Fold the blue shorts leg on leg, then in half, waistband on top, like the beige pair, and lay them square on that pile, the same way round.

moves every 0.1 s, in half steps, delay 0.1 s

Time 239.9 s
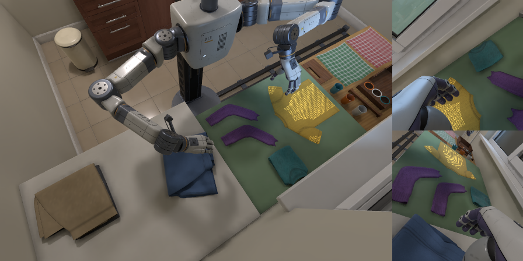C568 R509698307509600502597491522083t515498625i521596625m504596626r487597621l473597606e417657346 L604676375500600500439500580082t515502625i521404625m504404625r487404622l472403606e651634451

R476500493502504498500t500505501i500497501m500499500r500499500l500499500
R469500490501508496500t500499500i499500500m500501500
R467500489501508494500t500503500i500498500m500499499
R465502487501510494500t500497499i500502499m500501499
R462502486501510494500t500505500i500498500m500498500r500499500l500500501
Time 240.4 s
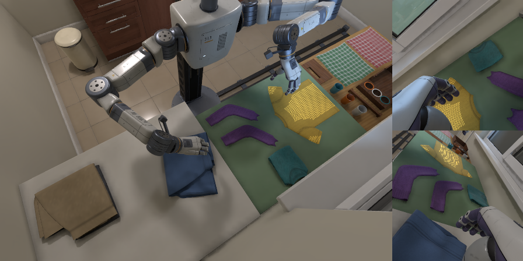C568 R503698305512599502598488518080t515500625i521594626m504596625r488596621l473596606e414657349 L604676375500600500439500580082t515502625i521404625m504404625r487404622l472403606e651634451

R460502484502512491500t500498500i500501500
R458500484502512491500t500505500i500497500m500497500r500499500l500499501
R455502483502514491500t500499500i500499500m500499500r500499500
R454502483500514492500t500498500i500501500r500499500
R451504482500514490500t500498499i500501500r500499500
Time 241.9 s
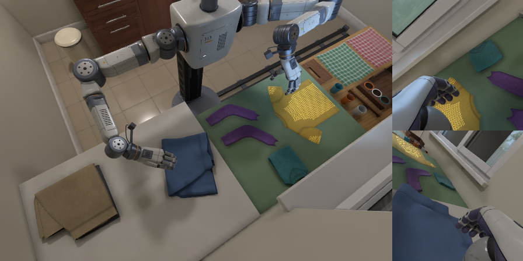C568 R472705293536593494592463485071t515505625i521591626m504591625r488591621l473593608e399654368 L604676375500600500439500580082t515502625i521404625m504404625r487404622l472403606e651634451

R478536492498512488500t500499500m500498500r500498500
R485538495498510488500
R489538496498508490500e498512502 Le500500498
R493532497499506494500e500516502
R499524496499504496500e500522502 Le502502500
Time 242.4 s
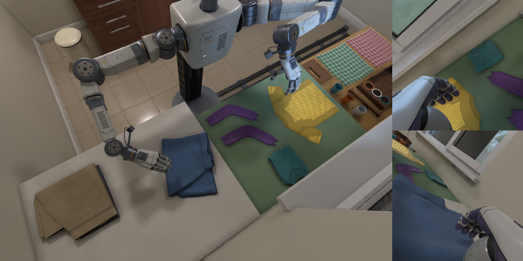C568 R468714292544589490587455479069t515505625i521589626m504589625r488589621l473591608e398654370 L604676375500600500439500580082t515502625i521404625m504404625r487404622l472403606e651634451

R502524500499502496500e502518500
R506522499e502520500 Le502500500
R506524501500502498500e503518497
R504514499e502510500
R502508502e502506500
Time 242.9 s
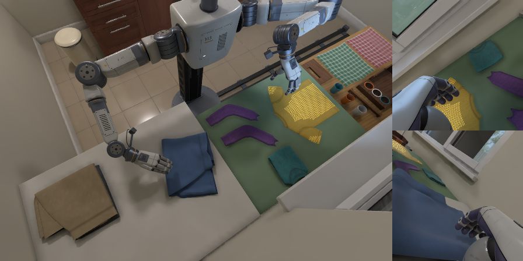C568 R469719291546588488585453477069t515505625i521589626m504589625r488589621l473591608e398659370 L604676375500600500439500580082t515502625i521404625m504404625r487404622l472403606e651634451

Re500504500
hold
hold
R500502500
R504506499501500506500
R510510498502500512500
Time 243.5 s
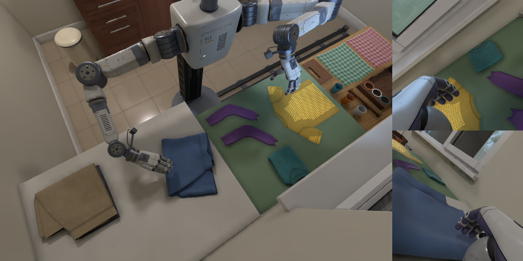C568 R469719291546588488585453477069t515505625i521589626m504589625r488589621l473591608e398659370 L604676375500600500439500580082t515502625i521404625m504404625r487404622l472403606e651634451

R516510497503500516500
R520510496503500516500
R520508496502500512500
R520508498502500508500
R518506496
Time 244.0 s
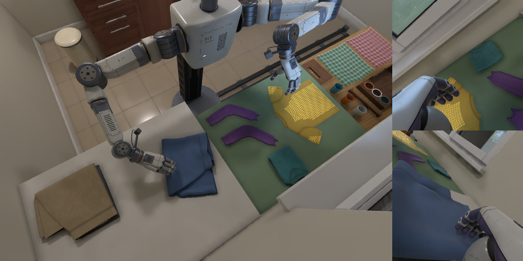C568 R472721291536593490590463476069t515505624i521589626m504589625r488589621l473591608e400658367 L604676375500600500439500580082t515502625i521404625m504404625r487404622l472403606e651634451

R518506496
R518506496
R520506496
R520506496t501502500
R520506496
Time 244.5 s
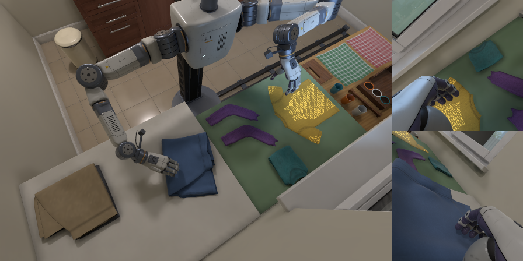C568 R476721290534594490590465476070t515504624i521589626m504589625r488589621l473591608e401656364 L604676375500600500439500580082t515502625i521404625m504404625r487404622l472403606e651634451

R518506498
R518506498
R518506498t500503500e508502488
R520506496e506506491 Le502502500
hold
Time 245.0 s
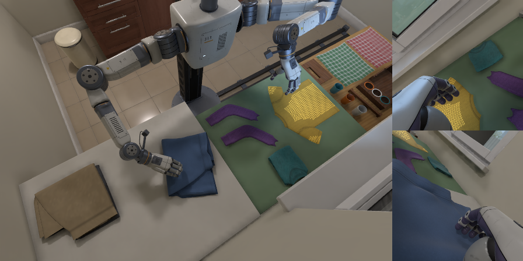C568 R480721289534594490590465476070t515504624i521589626m504589625r488589621l473591608e403655361 L604676375500600500439500580082t515502625i521404625m504404625r487404622l472403606e651634451

R508504498502500498500
hold
hold
Rt501502501
R500504500t500505501m500499500r500495500l500495501
Rt501510500i500497500m500498500
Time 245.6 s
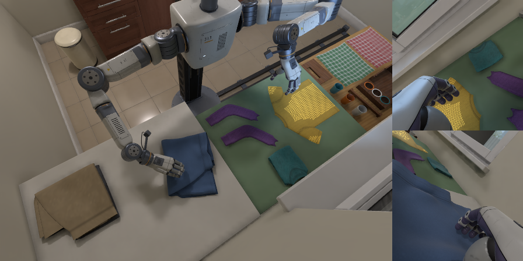C568 R481721288534594491590465476069t515505624i521589626m504589625r488589621l473591608e404655360 L604676375500600500439500580082t515502625i521404625m504404625r487404622l472403606e651635451

R498504500t501518499i500493500m500496500
R498504500t501526497i500487500m500493500l500499500
Rt501526495i500485499m500490499r500496500l500496500
Rt499487501i500502500m500499500r500501500l500501500
Rt499475502i500508500m500503500
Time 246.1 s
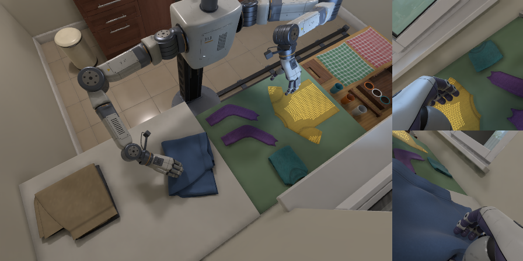C568 R481722289535593491590464476030t516532622i521574625m504580625r488582621l473584610e404656361 L604676375500600500439500580082t515502625i521404625m504404625r487404622l472403606e651635451

Rt499470501
Rt500489500
Rt500495500
Rt500498500
Rt500499500r500495500l500495500
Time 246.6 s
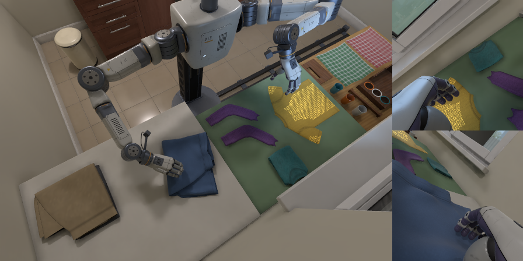C568 R481722289535593491590464476062t515508624i521584625m504584625r488585621l473587610e404656361 L604676375500600500439500580082t515502625i521404625m504404625r487404622l472403606e651635451

R498506500t500507500i500495500m500497500r500493500l500493500
Rt501517499i500490500m500495500
Rt501526497i500486499m500492499
Rt500498500i500503500m500501500r500504500l500504500
Rt499488500m500503500
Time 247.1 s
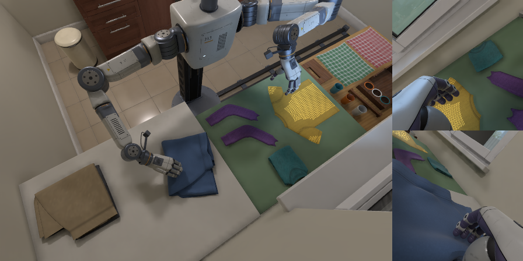C568 R481722289535593491590464476035t516526623i521573625m504578625r488579621l473581610e404656361 L604676375500600500439500580082t515502625i521404625m504404625r487404622l472403606e651635451

Rt499481501
Rt500493500
Rt500496501
hold
Rt500503500i500499500r500494500l500495500
Rt501509499i500496500m500498500
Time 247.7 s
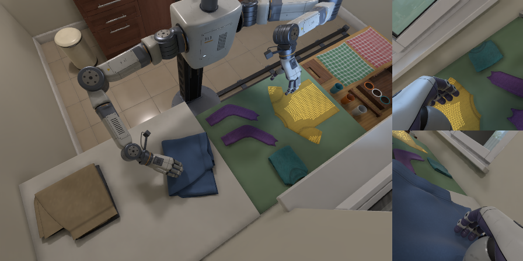C568 R481722289535593491590464476055t515512625i521582625m504582625r488583621l473584610e404656361 L604676375500600500439500580082t515502625i521404625m504404625r487404622l472403606e651635451

R500504500t501516498i500493499m500496500
Rt501518497i500491499m500495499l500498500
Rt500493500i500501500m500499500r500503500l500503500
Rt499486502
R500500500t499485502i500503501m500500501r500501500l500501500
